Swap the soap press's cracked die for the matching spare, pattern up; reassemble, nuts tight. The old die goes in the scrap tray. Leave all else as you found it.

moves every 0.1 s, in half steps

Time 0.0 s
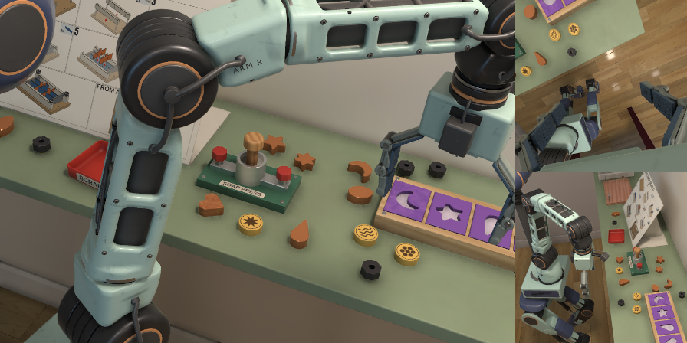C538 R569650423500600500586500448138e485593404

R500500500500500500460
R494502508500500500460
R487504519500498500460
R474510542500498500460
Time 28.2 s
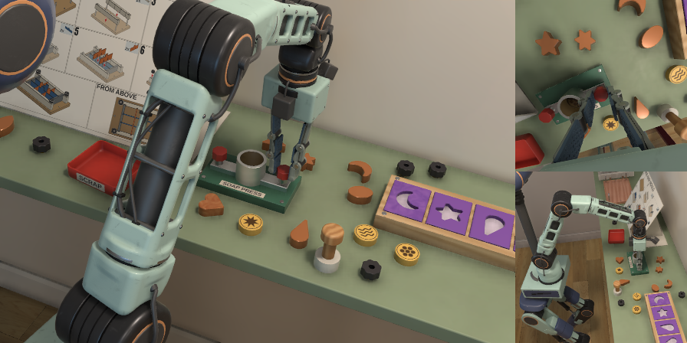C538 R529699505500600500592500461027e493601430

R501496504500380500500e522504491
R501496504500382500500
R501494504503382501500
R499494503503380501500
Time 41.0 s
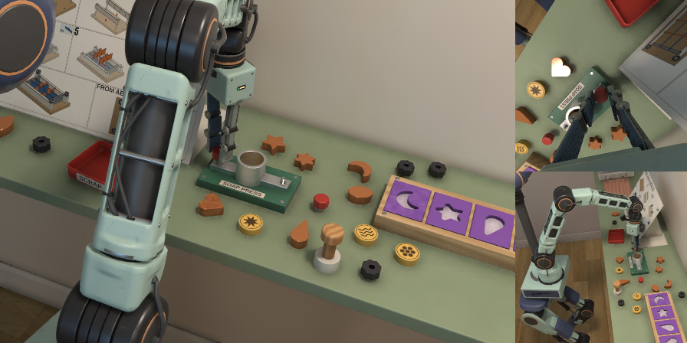C538 R499700517500600500440500580027e484601436

R499498503500402500500
R499498503500434500500
R499498503500458500500
R499498503500468500500
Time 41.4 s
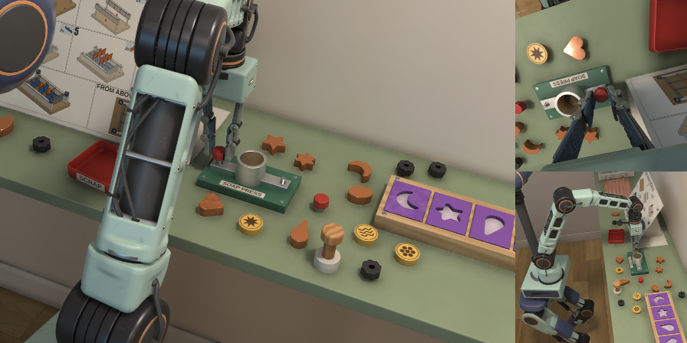C538 R499700517500600500406500533027e486602435

R498498501500470500500e526504496
R496498501500468500500e558510491
R496498501500468500500e577518489
R497496503500474500500e573520491
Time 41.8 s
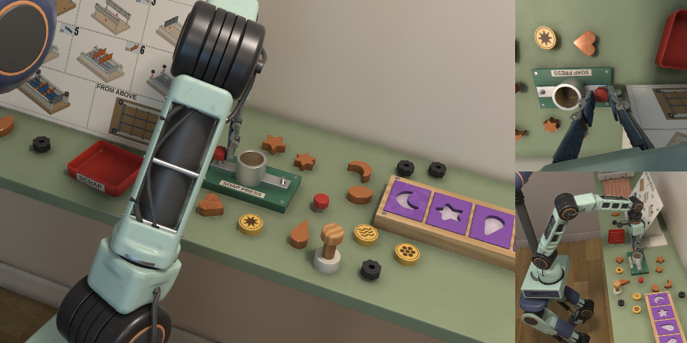C538 R499700517501600499401501510027e497604433

R497496503503486501500
hold
hold
R499496503500500500510
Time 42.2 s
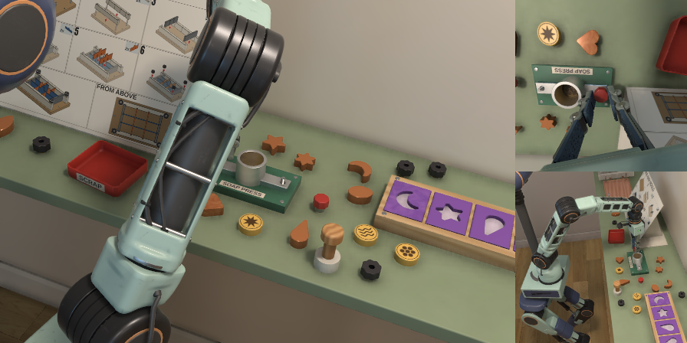C538 R499700517500600500400500506027e502605433

R501496502500508500500
R501496502501550502500
R502500499501596502500
R500502500500616500500
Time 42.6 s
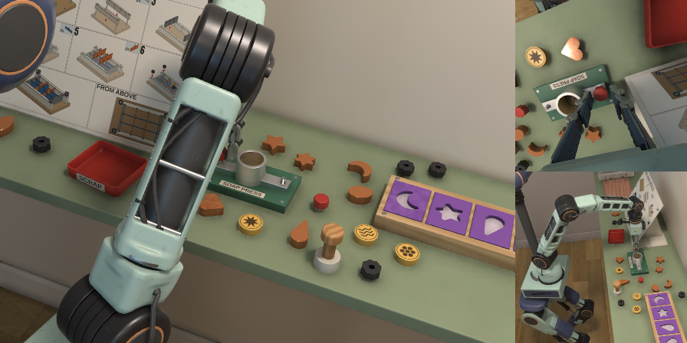C538 R499699517500600500414500551037e499604433

R500502500500618500500
R500502500500620500500
R500500500500620500500
R500500500500620500500
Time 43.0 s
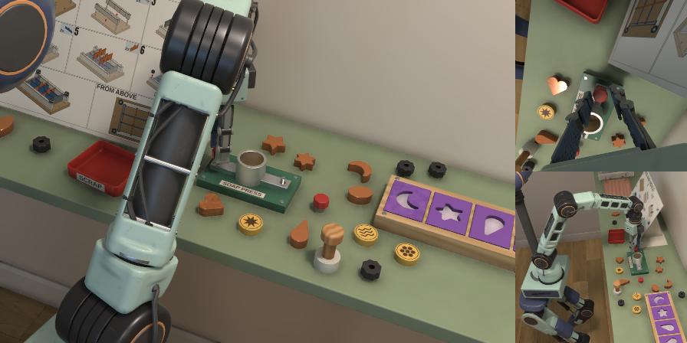C538 R499700517500600500486500599037e494603434

R500500500500618500500
R499500498500620500500
R499500498500616500500
R500500500500618500500
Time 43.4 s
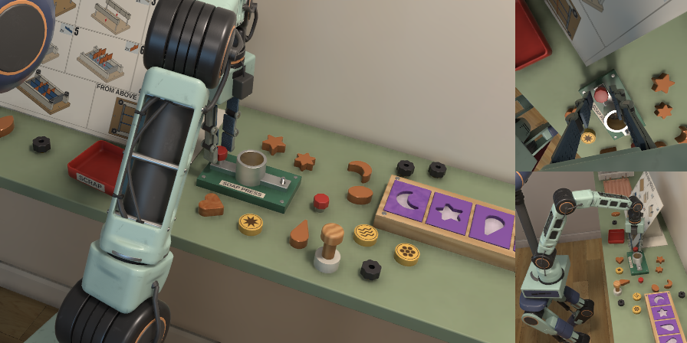C538 R499700517500600500569500572037e489602434

R501500502500620500500
R500500500500618500500
R500500500500618500500
R500500500500620500500
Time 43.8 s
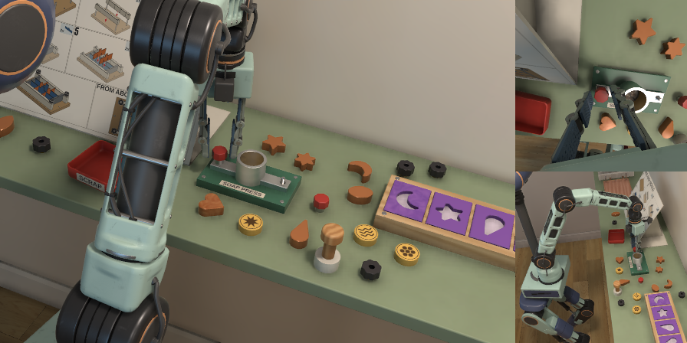C538 R499700517500600500600500503037e485601435

R500500500500620500500
R500500500500620500500
R500500500500620500500
R500500500502618499500
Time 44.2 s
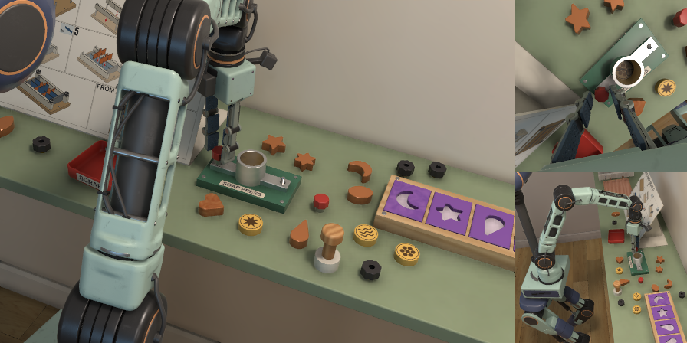C538 R499700517500600499555499417037e481601436

R500500500502618499500
R500500500500620500500
R500500500500618500500
R500500500500620500500
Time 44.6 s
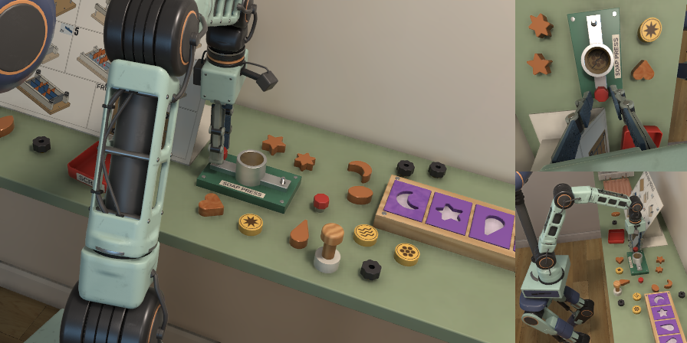C538 R499700517500600500479500402037e478601437

R500500500500618500500
R500502500500618500500
R500500500502618499500
R499500498502620499500e491500499
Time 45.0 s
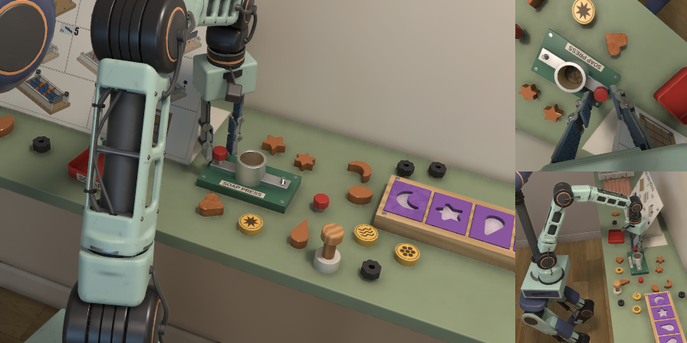C538 R499700517500600500411500455037e474601438

R500500500500610500463
R500500500500568500500
hold
R500500500500504500500
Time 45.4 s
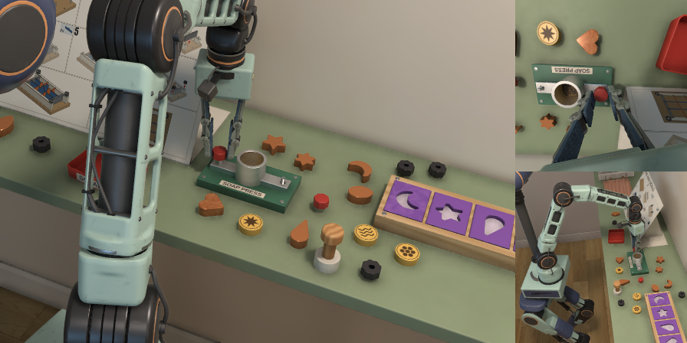C538 R499700517500600500400500506027e473602438

hold
hold
R499500498500490500500
R499500498500450500500
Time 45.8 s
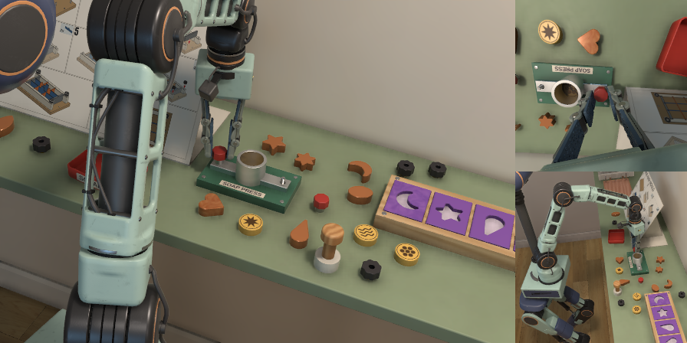C538 R499700517500600500400500504027e473602438

R499498498500406500500
R500498500500384500500
R500498500500380500500
R500498500500380500500
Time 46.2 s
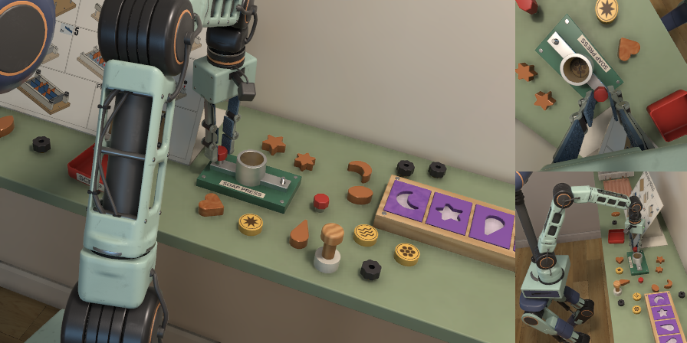C538 R499700517500600500435500424027e476601437

R500498500500382500500
R500498500500380500500
R500498500500380500500
R501498502499382498500
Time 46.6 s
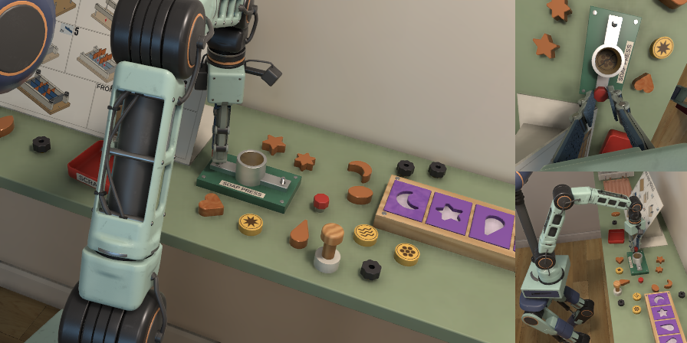C538 R499700517500600500519500402027e480601436

R501498502499384498500
R501498502500380500500
R501498502500380500500
R501498504499382498500
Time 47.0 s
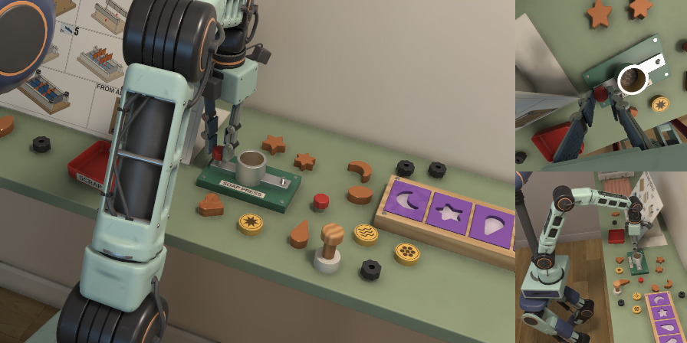C538 R499700517500600500588500453027e483601435

R501498504499382498500
R501498504500380500500
R501498504500382500500
R499498504502380499500
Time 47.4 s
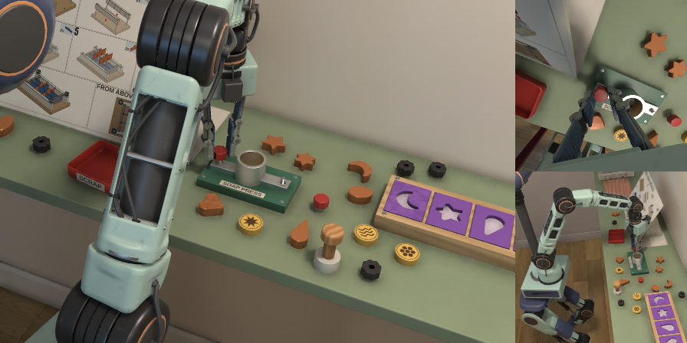C538 R500700517500600499596500530027e487602435

R499498504502380499500
R499498503502380499500
R499498503502382499500
R499498503502380499500
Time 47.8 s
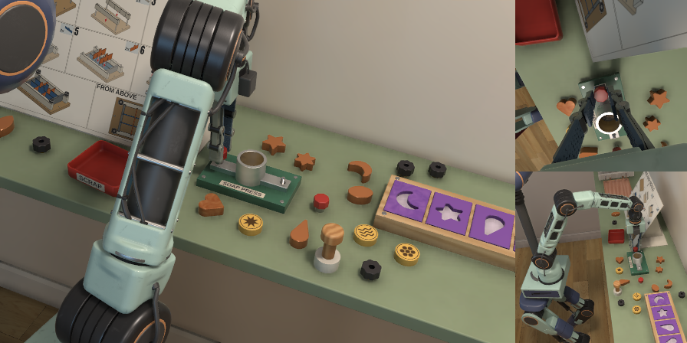C538 R500700517500600499536501593027e491602434

R499498503502382499500
R499496503502380499500
R499496503500382500500
R498496501500380500500
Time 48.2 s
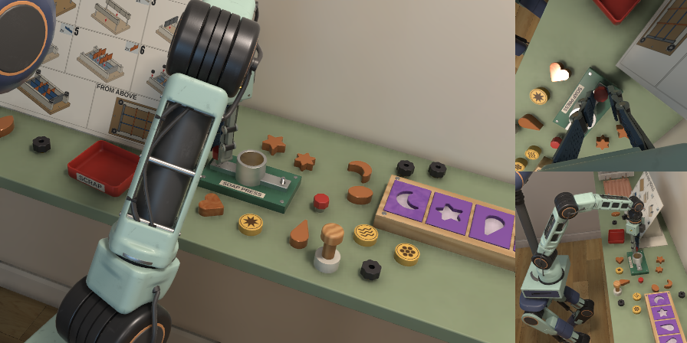C538 R500700517500600499440501580027e495603434

R500496500503380501500
R500496500500382500500
R500496500500390500500
R500496500501430502500e524508496
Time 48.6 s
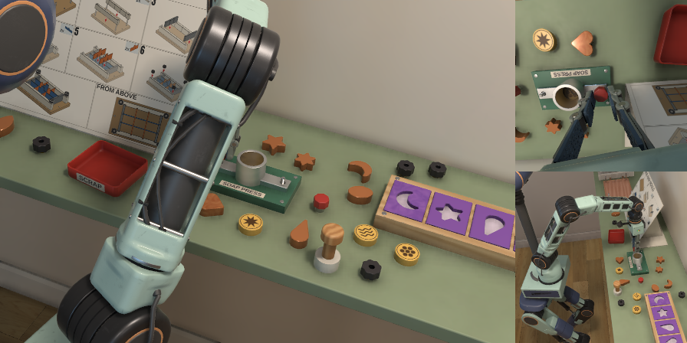C538 R500700517500600500401500517027e501605433

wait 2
R500496500500500500500
hold
R500496500500500500510
hold
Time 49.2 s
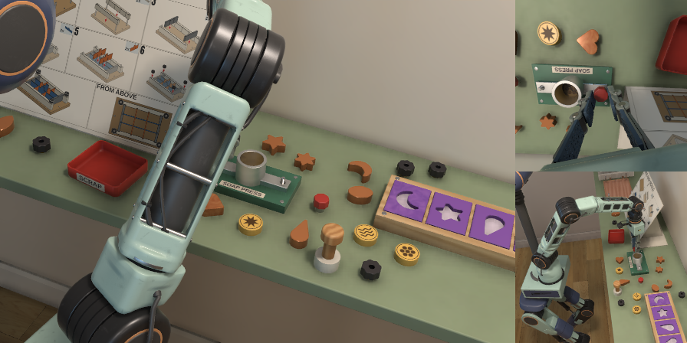C538 R500700517500600500400500506028e502605433

Re509502497
hold
R502502499500508500500
R498500501501550502500e497498499
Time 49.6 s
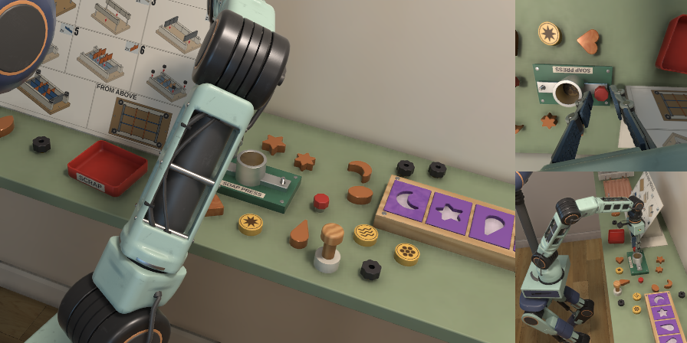C538 R500699517500600500400501507037e503606433

R498500501501594502500
R500502500500614500500
R497500499500618500500
R499500498500618500500
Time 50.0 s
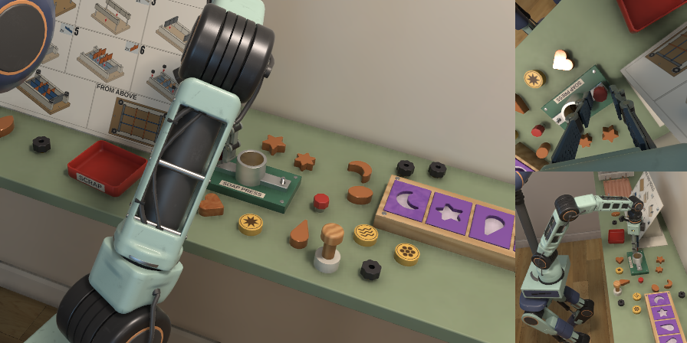C538 R499699517500600500428500569037e498604433

R502500499500618500500
R500500500500620500500
R500500500500620500500
R500500500498618501500
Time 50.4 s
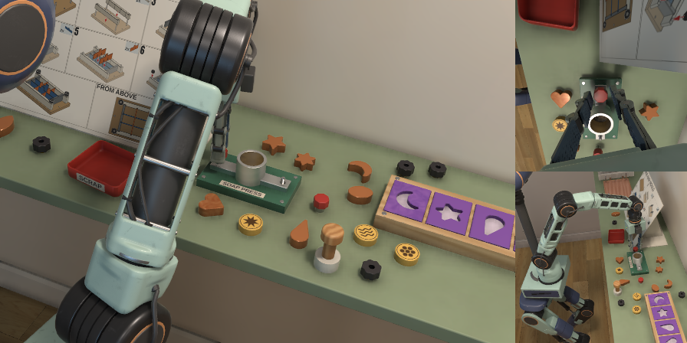C538 R499699517500600500510500600037e493602434

R500500500500618500500
R500500500500620500500
R500500500500616500500
R500502500500618500500
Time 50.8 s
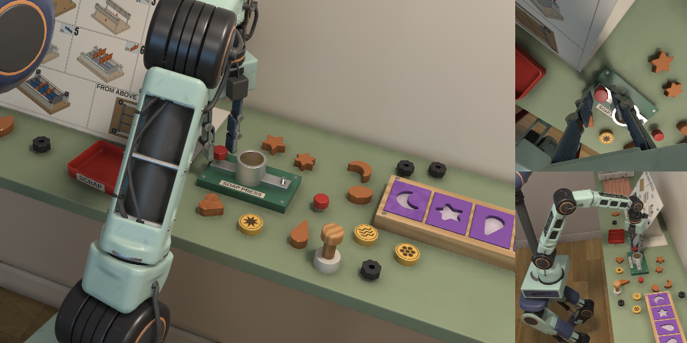C538 R499699517500600500584500555037e488602435

R498500501500618500500
R500500500500618500500
R500500500500620500500
R500500500502620499500
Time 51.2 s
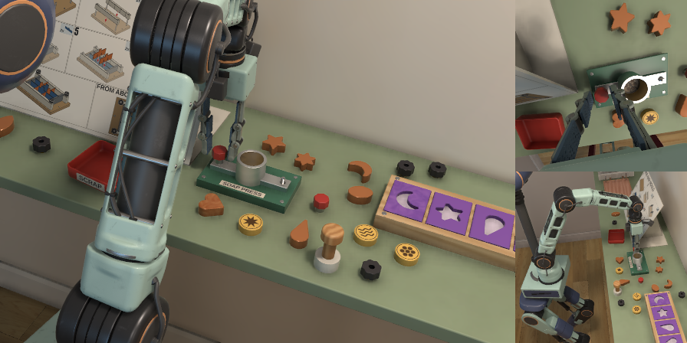C538 R499699517500600499591500459037e485601436

R500500500502618499500
R500500500500618500500
R500500500501620502500
R500500500500620500500
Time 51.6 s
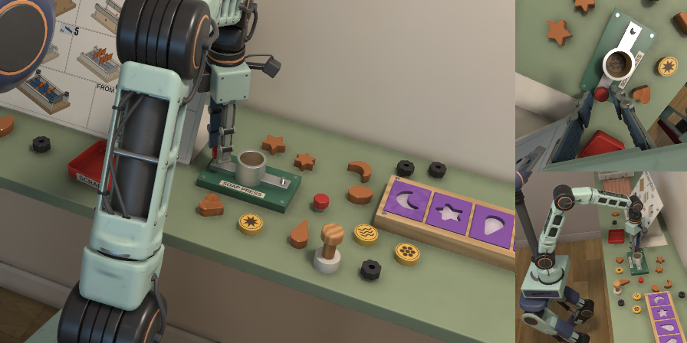C538 R499699517500600500525500403037e481601436

R500500500500620500500
R498500501500618500500
R500500500500618500500
R500500500500618500500
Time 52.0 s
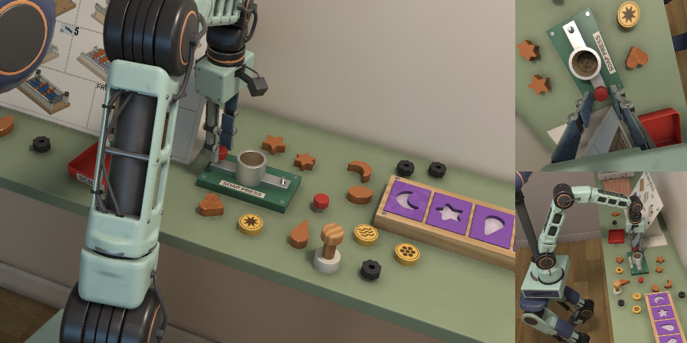C538 R499699517500600500439500421037e477601437

R500500500500618500500
R499500498500620500500
R500500500500610500463
R500500500500568500500
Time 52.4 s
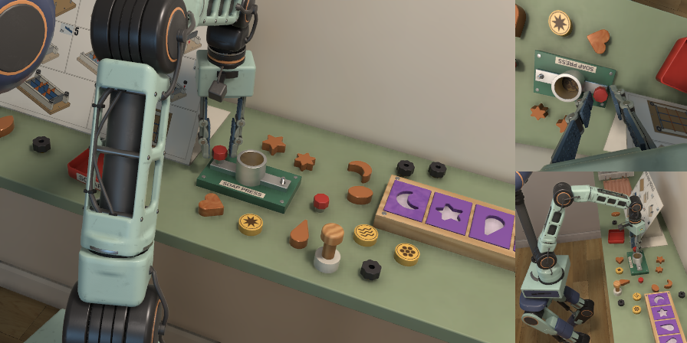C538 R499699517500600500400500495035e474601438

R500500500499526498500
hold
hold
R499500498500498500500
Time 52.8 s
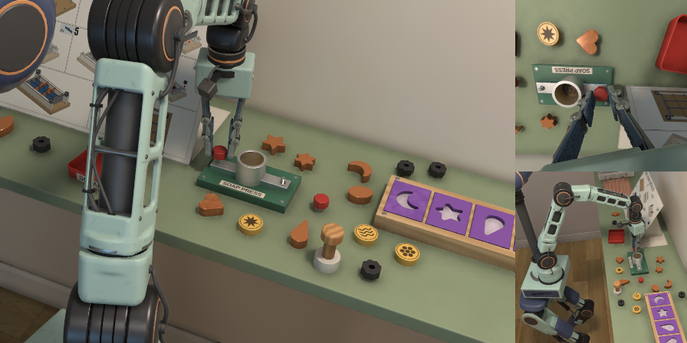C538 R499699517500600500400500507027e474602438

R499500498500490500500
R497500499500450500500
R499500498500404500500
R499500498500384500500
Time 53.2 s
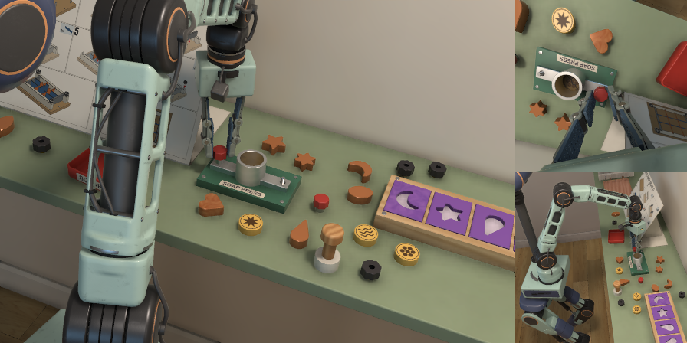C538 R499699517500600500402500481027e475601438

R500500500500380500500
R500498500500380500500
R500498500500380500500
R500498500500382500500
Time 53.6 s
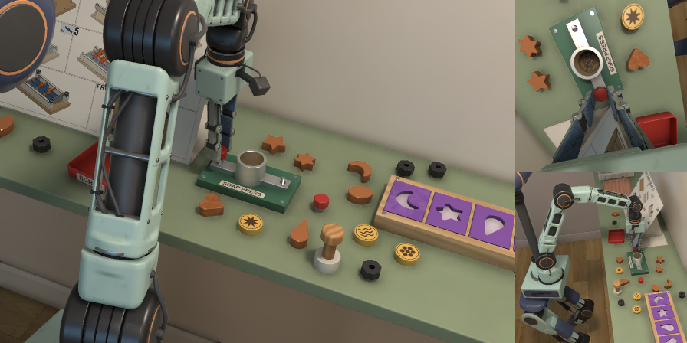C538 R499699517500600500464500407027e478601437

R500498500500382500500
R501498502500382500500
R501498502500380500500
R501498502500380500500
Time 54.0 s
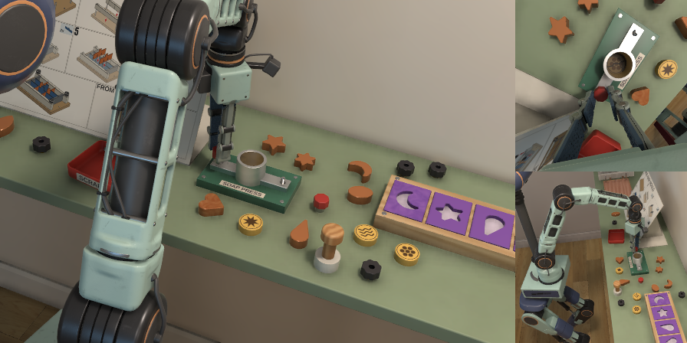C538 R499699517500600500550500413027e482601436

R501498502500380500500
R501496504500382500500
R501496504500382500500
R501496504502380499500
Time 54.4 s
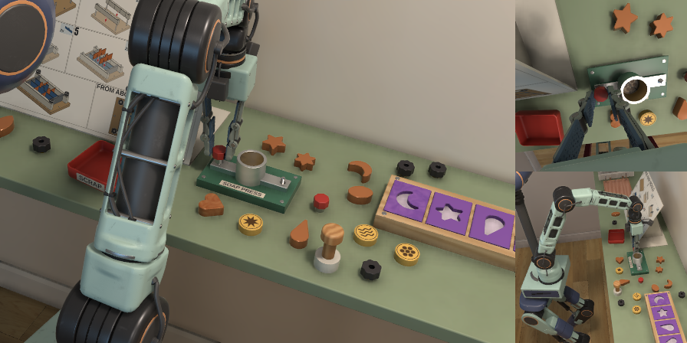C538 R499699517500600499597500474027e485601435

R499496504502380499500
R499496504502380499500
R499496504502382499500
R499496503502382499500
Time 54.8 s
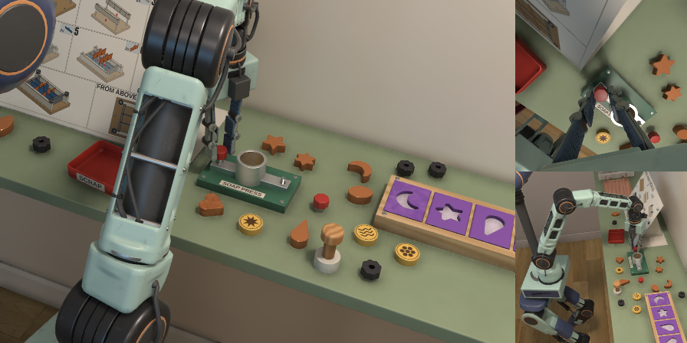C538 R500699517500600499580500560027e489602434

R499496503500382500500
R499494503500380500500e526506496
R499496503500382500500
R499500503501382502500
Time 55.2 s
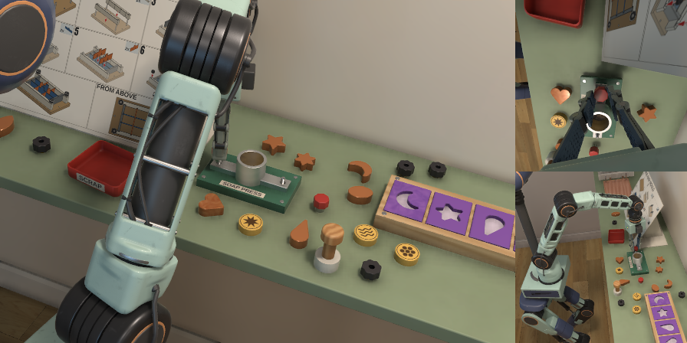C538 R500698517501600499492501600027e494603434

R498500501501382502500
R500500500503382501500
R500500500502380499500
R500500500500380500500
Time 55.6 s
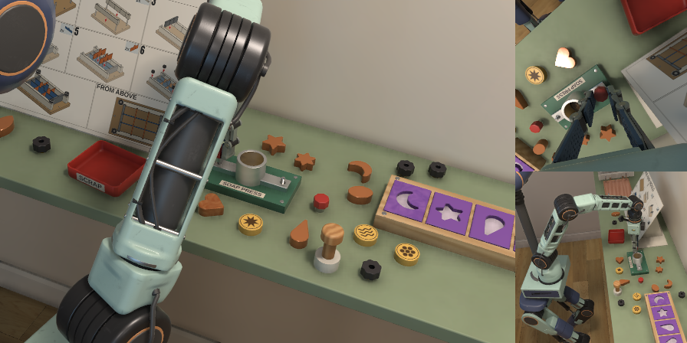C538 R500698517500600500424500565027e499604432

R500500500498390501500e535514499
R500500500500432500500
R500500500500474500500
hold
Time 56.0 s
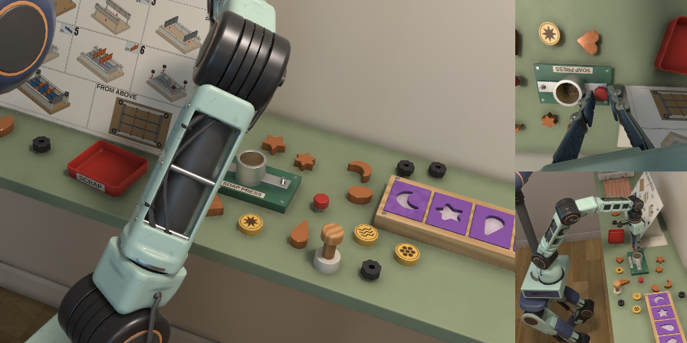C538 R499698517500600500400500506027e504606432

hold
R500488500
R500474500500506500500
R504462505500530500500
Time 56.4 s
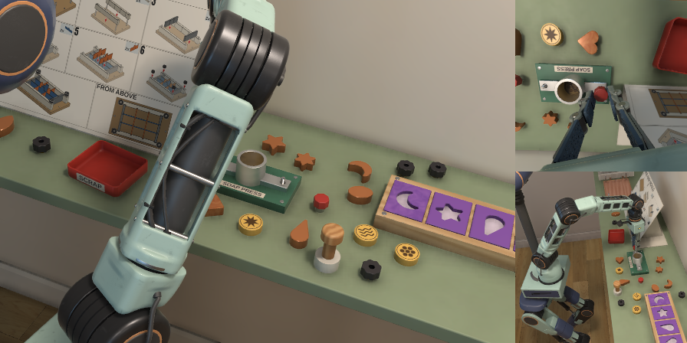C538 R499696517500600500400500507027e503605432

R508458510500560500500
R509468516500582500500
R510480518500596500500
R511492520500598500500
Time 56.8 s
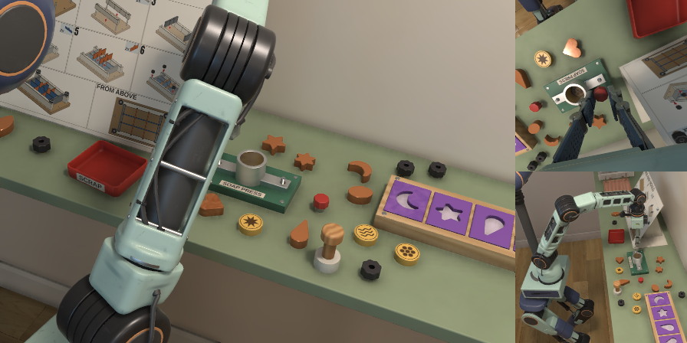C538 R501689520500600500420500560027e499605434

R513496519500600500500
R512498517500600500500
R512500517500600500500
R510500518500600500500
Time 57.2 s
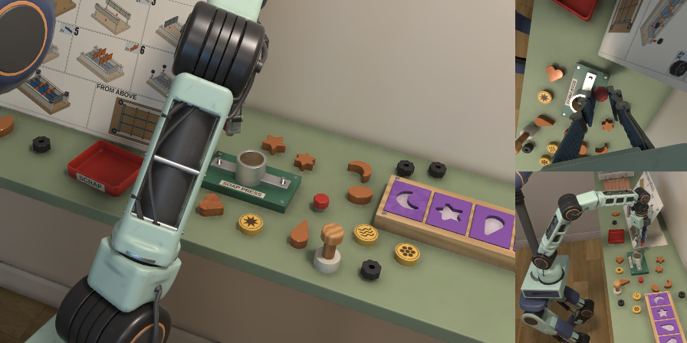C538 R504688524500600500483500599027e497606438

R510502518500600500500
R513502519502600499500
R513502519500600500500
R512504517500598500500
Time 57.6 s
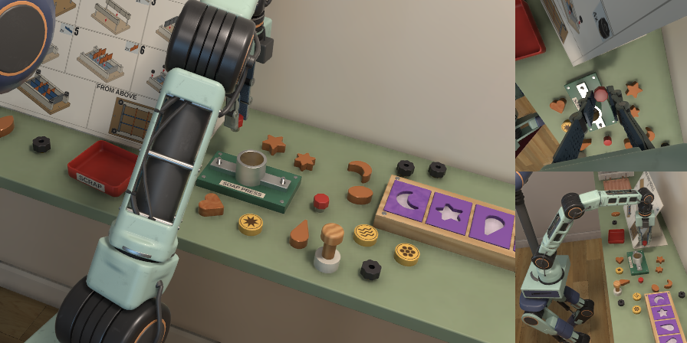C538 R506688528500600500555500583027e494607442

R510508518500598500500
R510510518500598500500
R510514518500596500500
R512524517500596500500
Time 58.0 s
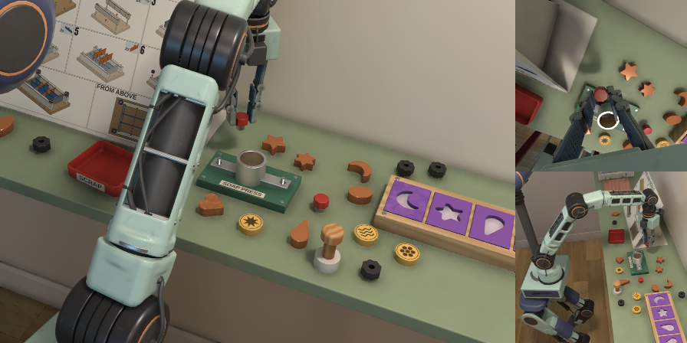C538 R509691532500600500597500524027e492610447

R509534516502592499500
R508550512502572499500
R504564507500546500500
R503560503500522500500e511512513
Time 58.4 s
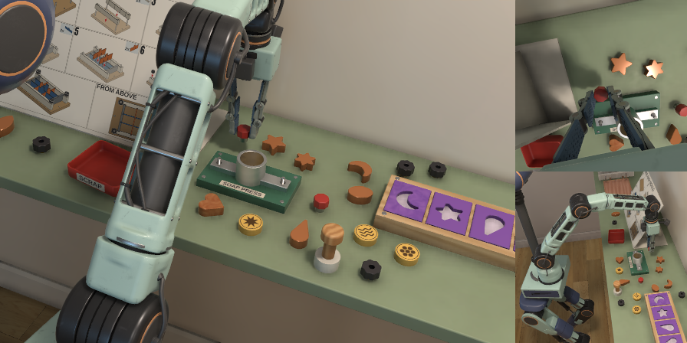C538 R510701535500600500596500471027e491613451

R501546502
R500526500
R500514500
hold
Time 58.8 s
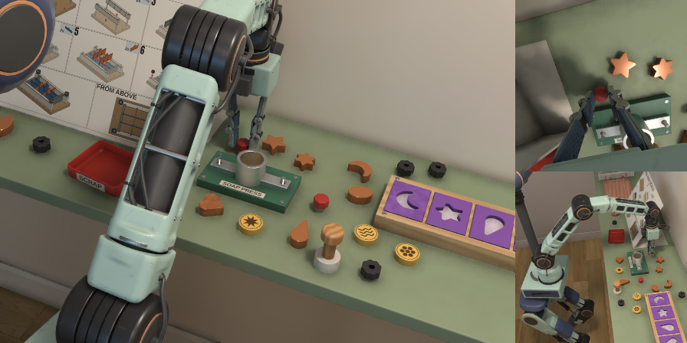C538 R510708535500600500595500468027e492614452

hold
R500500500
hold
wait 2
R500500500500500500513
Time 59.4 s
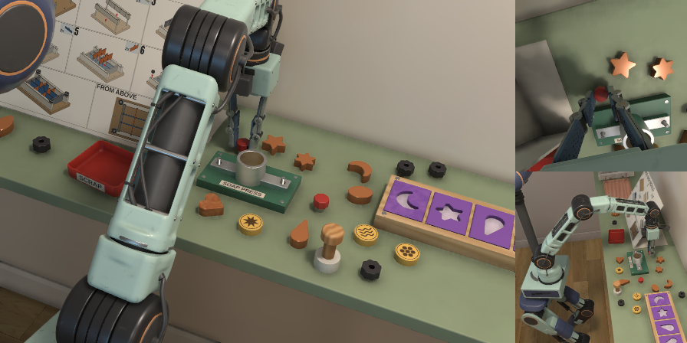C538 R511708535500600500595500468027e492614452

hold
hold
hold
R500494500
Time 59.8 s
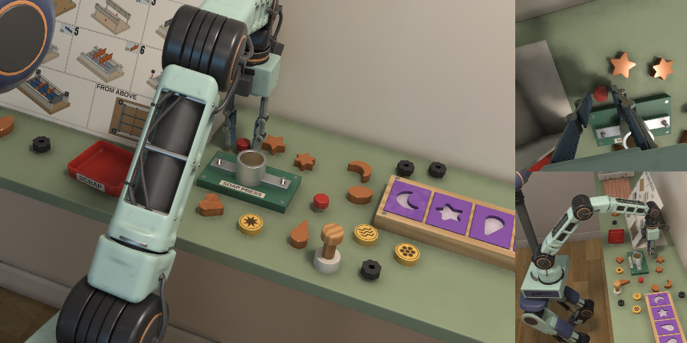C538 R511708535500600500595500468040e492614452

R500480500
R499460496
R501434489
R504424473500502500531
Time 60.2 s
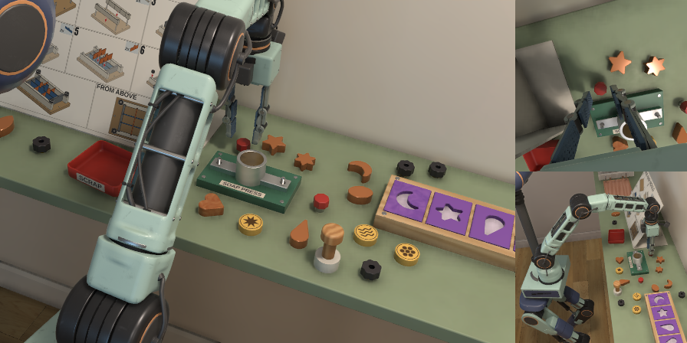C538 R510701534500600500595500468040e492612450

R509436444
R513462420498502501500
R515484413498502501500
R512502422498502501500
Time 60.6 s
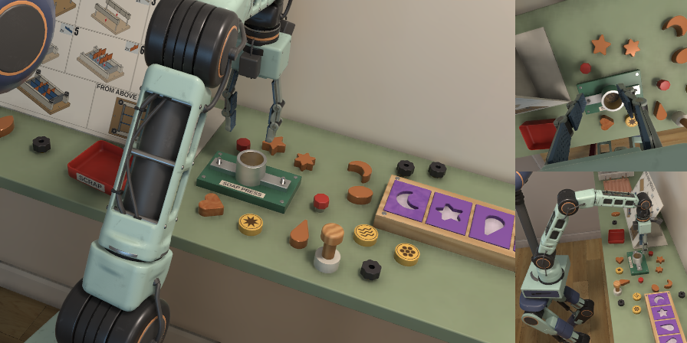C538 R513690519500600500594500466071e489602436

R506516449
R503518476
R502512493
hold
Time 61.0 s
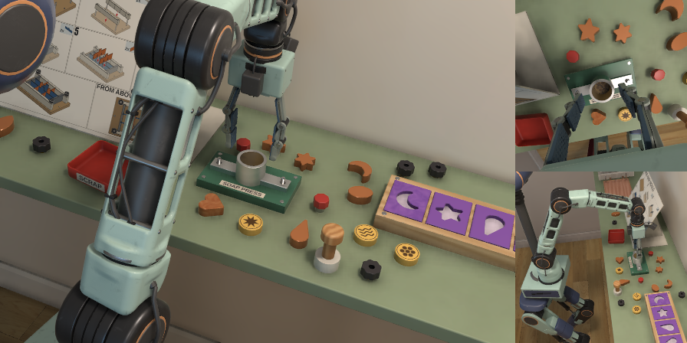C538 R514692512500600500594500466071e488600431

R500500500
hold
R498506501
R500520500
